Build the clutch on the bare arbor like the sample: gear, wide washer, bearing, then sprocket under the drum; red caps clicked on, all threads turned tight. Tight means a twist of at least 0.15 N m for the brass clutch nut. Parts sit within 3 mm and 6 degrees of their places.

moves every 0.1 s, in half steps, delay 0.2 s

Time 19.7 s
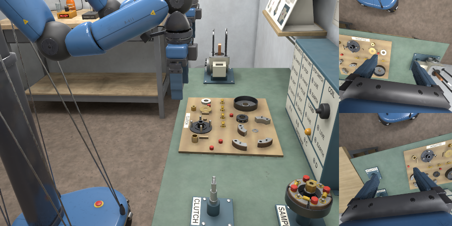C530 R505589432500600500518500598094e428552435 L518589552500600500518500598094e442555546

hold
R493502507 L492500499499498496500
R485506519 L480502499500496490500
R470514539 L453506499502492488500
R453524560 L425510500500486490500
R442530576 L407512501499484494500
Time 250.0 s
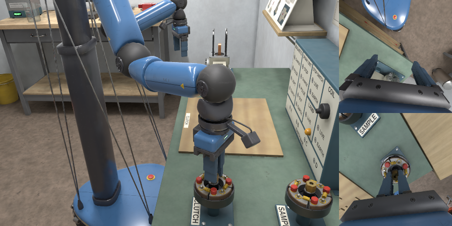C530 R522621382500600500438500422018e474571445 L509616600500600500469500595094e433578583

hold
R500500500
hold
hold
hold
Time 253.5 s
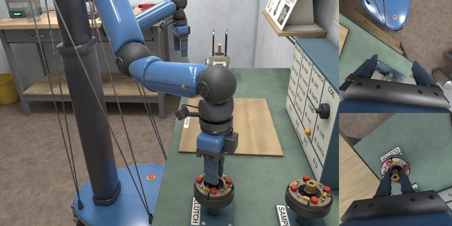C530 R522622382500600500537500593027e474570445 L509616600500600500469500595094e433578583

R500500500500394498500
R498500500500396498500
R498500500500396500500
R500498500500394500500
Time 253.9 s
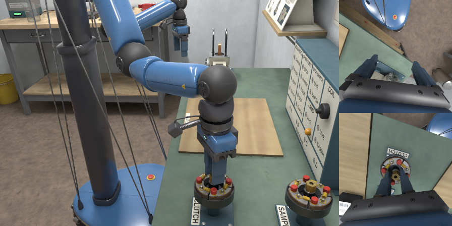C530 R522622382500600500459500591027e474570445 L509616600500600500469500595094e433578583

R500498502500394500500
R500500500500422500500
R500500500500466500500
hold
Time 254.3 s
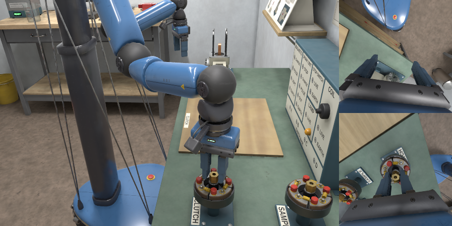C530 R522622382500600500406500533027e474571445 L509616600500600500469500595094e433578583

R500500500500500500482
hold
hold
hold
hold
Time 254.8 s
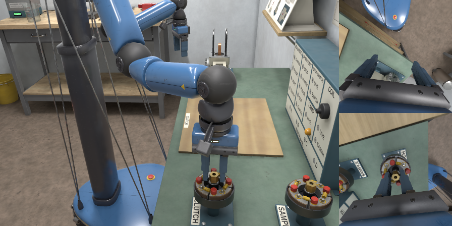C530 R522622382500600500402500519027e474570445 L509616600500600500469500595094e433578583

hold
R500498500500502500500
R500498500500530500500
R500498500500572500500
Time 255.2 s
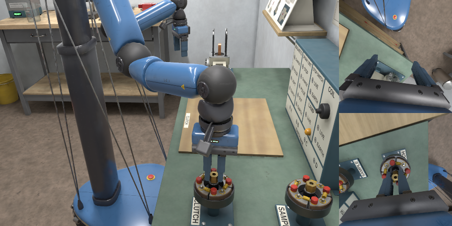C530 R522622382500600500402500519018e474570445 L509616600500600500469500595094e433578583

R500498500500596500500
R500498500500604500500
R500498500500604500500
R500498500500604500500
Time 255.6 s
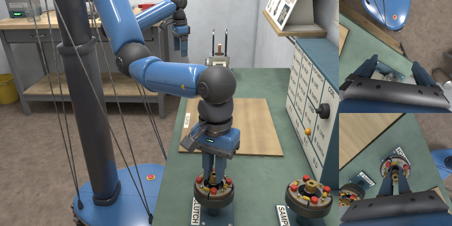C530 R522622382500600500420500561018e474571445 L509616600500600500469500595094e433578583

R500498500500606500500
R500498500500606502500
R500498502500604502500
R500498502500606500500
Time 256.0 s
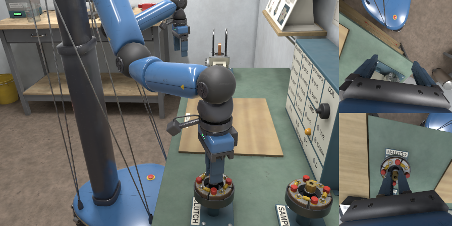C530 R522622382500600500488500599018e474571445 L509616600500600500469500595094e433578583

R500498500500606500500
R500498500500604500500
R500498500500604500500
R500498500500604500500
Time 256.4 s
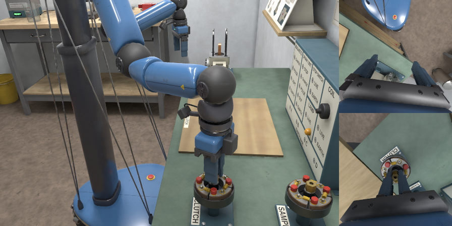C530 R522622382500600500564500577018e474571445 L509616599500600500469500595094e433578583

R500498502500606500500
R500498502500606502500
R500498502500606500500
R500498502500606500500
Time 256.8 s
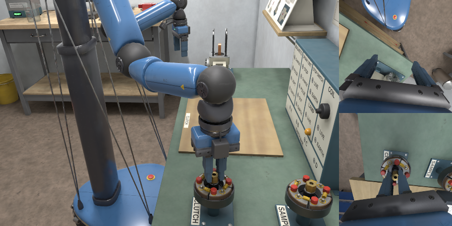C530 R522622382500600500600500508018e474571446 L509616600500600500469500595094e433578583

R500498500500604500500
R500498500500604500500
R500498500500606500500
R500498502500606500500
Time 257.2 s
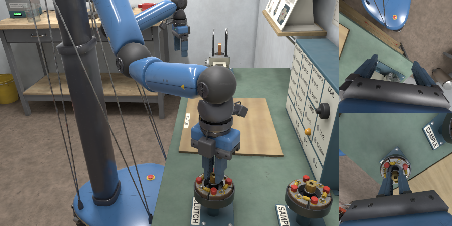C530 R522622382500600500575500434018e474571446 L509616599500600500469500595094e433578583

R500498502500604500500
R500498502500604500500
R500498502500606500500
R500498500500606500500
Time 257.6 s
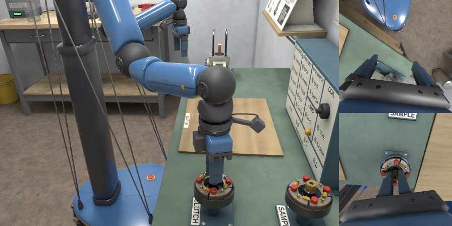C530 R522622382500600500504500400018e474571446 L509616599500600500469500595094e433578583

R500498500500578500500
R500498500500534500500
hold
hold
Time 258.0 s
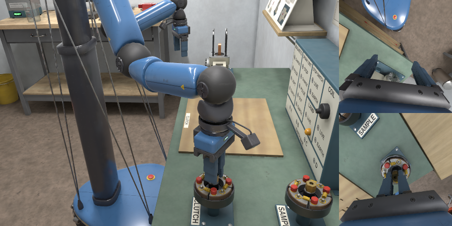C530 R522622382500600500437500423018e474571446 L509616600500600500469500595094e433578583

hold
hold
hold
R502496502
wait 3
R500496502500500500510
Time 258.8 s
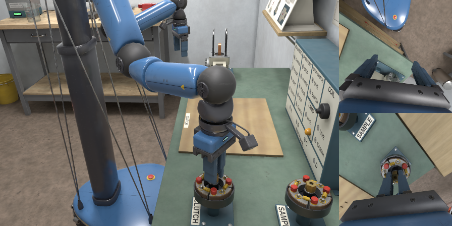C530 R522622382500600500434500425018e474571446 L509616599500600500469500595094e433578583

R500496502500500500509
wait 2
R500498500
hold
R500500500500490500500
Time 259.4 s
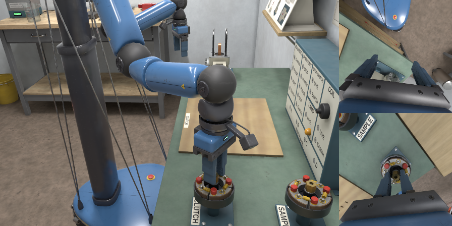C530 R522622382500600500434500425027e474571446 L509616600500600500469500595094e433578583

R500500500500450500500
R498500500500412500500
R498500500500398500500
R500500500500396500500
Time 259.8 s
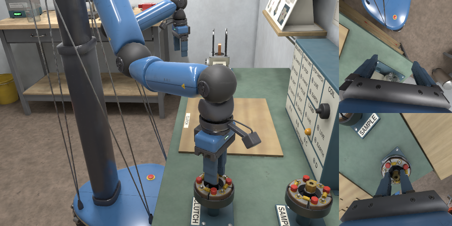C530 R522622382500600500448500415027e474571446 L509616600500600500469500595094e433578583

R500500500500396500500
R500498500500396500500
R500500500500394500500
R500500500500394500500
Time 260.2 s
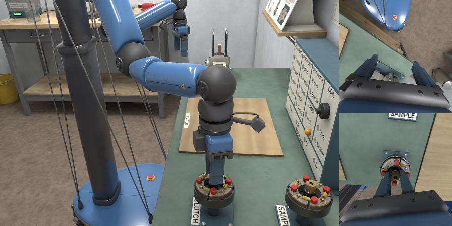C530 R522622382500600500524500403027e474571446 L509616600500600500469500595094e433578583

R500500502500396500500
R500498502500396500500
R500498500500394502500
R500500500500394502500
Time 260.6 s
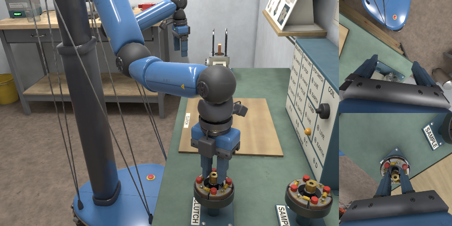C530 R522622382500600500586500450027e474571446 L509616600500600500469500595094e433578583

R500500500500396500500
R498500500502396500500
R498498500500394500500
R500498500500394500500
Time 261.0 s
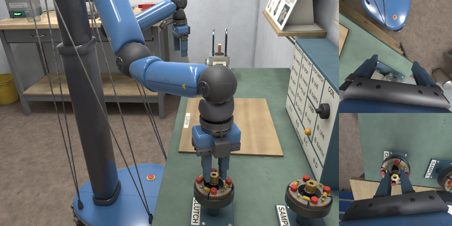C530 R522622382500600500596500528027e474571446 L509616600500600500469500595094e433578583

R500500500500396500500
R500500500500396500500
R500500500500394500500
R500500500500394500500
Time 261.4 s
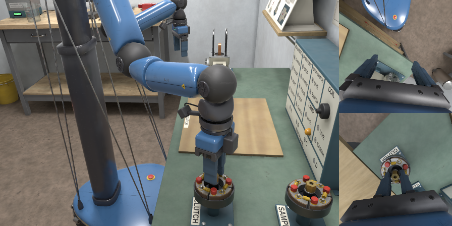C530 R522622382500600500547500588027e474571445 L509616600500600500469500595094e433578583

R500500500500396500500
R500500500500396500500
R500498500500396500500
R500498500500394500500
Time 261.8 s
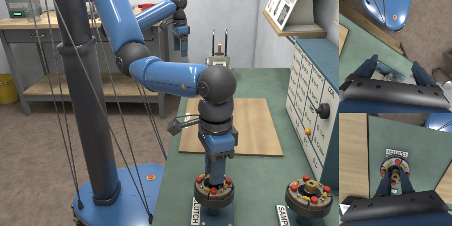C530 R522622382500600500468500595027e474571446 L509616600500600500469500595094e433578583

R500500500500394500500
R500500500500406500500
R500498500500444500500
hold
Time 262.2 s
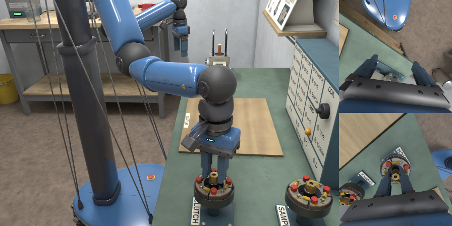C530 R522622382500600500410500543027e474571445 L509616600500600500469500595094e433578583

R500500500500498500500
R500500500500500500482
hold
hold
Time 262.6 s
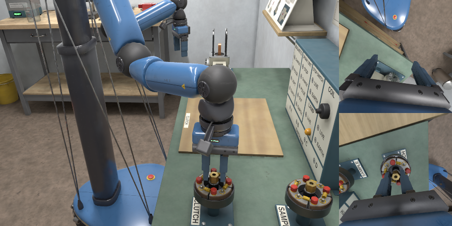C530 R522622382500600500402500519027e474571445 L509616600500600500469500595094e433578583

hold
hold
hold
R500500500500510500500
R500500500500550500500
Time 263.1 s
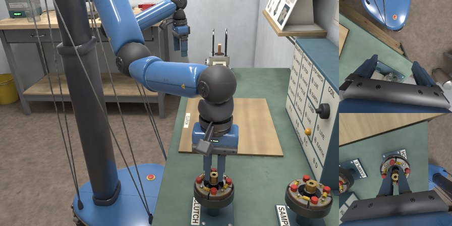C530 R522622382500600500402500519018e474570445 L509616600500600500469500595094e433578583

R500500500500588500500
R500500500500602500500
R500500500500604500500
R500500500500604500500
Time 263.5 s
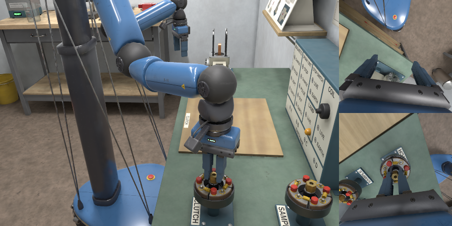C530 R522622382500600500415500552018e474570445 L509616600500600500469500595094e433578583

R500500500500606500500
R500500502500606500500
R500500502500604500500
R500500502500604500500
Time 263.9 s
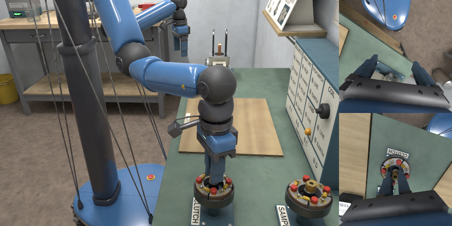C530 R522622382500600500479500598018e474570445 L509616600500600500469500595094e433578583

R500500502500606500500
R500500502500606500500
R500500502500604500500
R500500502500604502500
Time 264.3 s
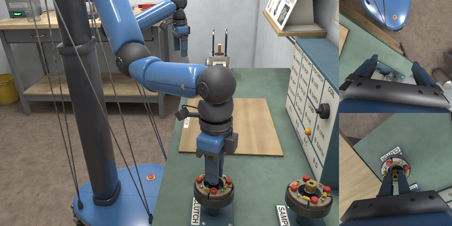C530 R522622382500600500556500583018e474571445 L509616599500600500469500595094e433578583

R500500502500606502500
R500500502500606500500
R500500502500606500500
R500500502500604500500
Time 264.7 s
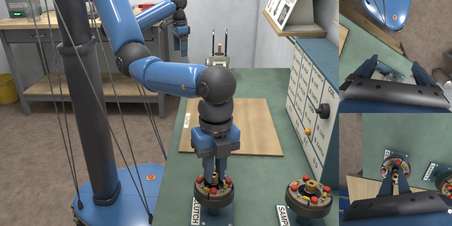C530 R522622382500600500598500518018e474570445 L509616599500600500469500595094e433578583

R500500502500604500500
R502500502500604500500
R502500502500606500500
R502500502500606500500
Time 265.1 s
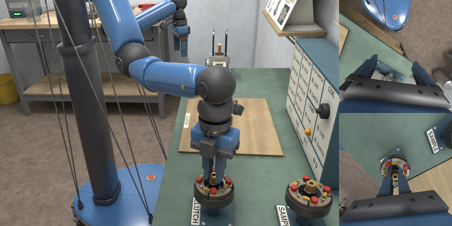C530 R522622382500600500581500441018e474571445 L509616600500600500469500595094e433578583

R502500502500604500500
R502500502500604500500
R502500502500604500500
R502500502500604500500
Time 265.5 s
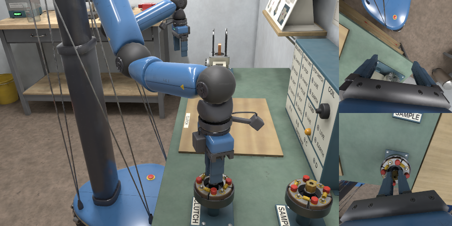C530 R522622382500600500513500401018e474571446 L509616600500600500469500595094e433578583

R502500502500596500500
R502500502500556500500
R502500502500518500500
hold
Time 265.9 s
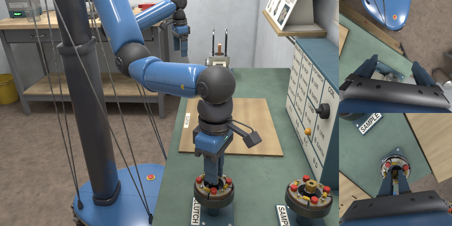C530 R522622382500600500440500420018e474571446 L509616600500600500469500595094e433578583

hold
R502500500500498500510
R502500500500498500509
hold
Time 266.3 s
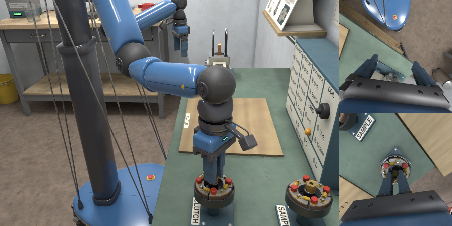C530 R522622382500600500434500425018e474571446 L509616600500600500469500595094e433578583

hold
R500498500500490500500
R498498500500450500500
R498500500500412500500
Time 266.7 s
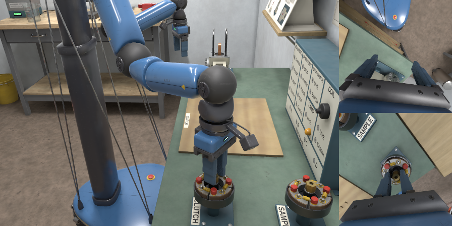C530 R522622382500600500435500424027e474571446 L509616600500600500469500595094e433578583

R500500500500398500500
R500498500500396500500
R500498500500394500500
R500500500500394500500
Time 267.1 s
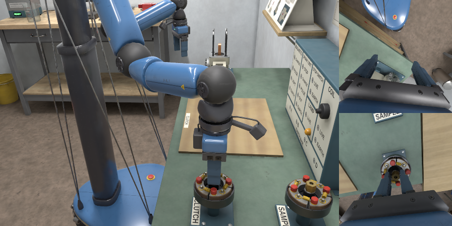C530 R522622382500600500494500400027e474571446 L509616600500600500469500595094e433578583

R500500500500396500500
R500500500500396500500
R500500500500394500500
R500500500500394500500
